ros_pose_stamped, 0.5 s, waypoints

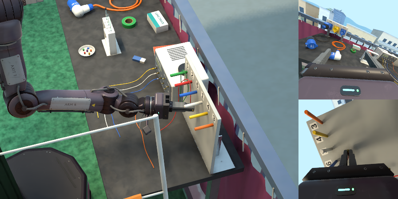R 515 -507 1017, 80 -60 -3, 13 22 -97, 5. L 377 397 996, 96 -26 -7, -23 -93 29, 110. Base. Camera -139 -1261 2186, 36 55 -75, 83 -56 -2
right_pose: {position: {x: 0.5147, y: -0.5073, z: 1.0165}, orientation: {x: -0.236, y: 0.677, z: -0.577, w: 0.392}}
right_gripper: {position: 0.0049}
left_pose: {position: {x: 0.3774, y: 0.3973, z: 0.9962}, orientation: {x: 0.732, y: 0.010, z: 0.654, w: 0.189}}
left_gripper: {position: 0.1100}
base: {forward: 0.0000, left: 0.0000, turn_left: 0.000}

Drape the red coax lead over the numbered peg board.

right_pose: {position: {x: 0.5102, y: -0.5245, z: 0.9664}, orientation: {x: -0.078, y: 0.717, z: -0.547, w: 0.424}}
right_gripper: {position: 0.0000}
left_pose: {position: {x: 0.3775, y: 0.3971, z: 0.9963}, orientation: {x: 0.732, y: 0.009, z: 0.654, w: 0.189}}
base: {forward: 0.0001, left: 0.0001, turn_left: 0.000}
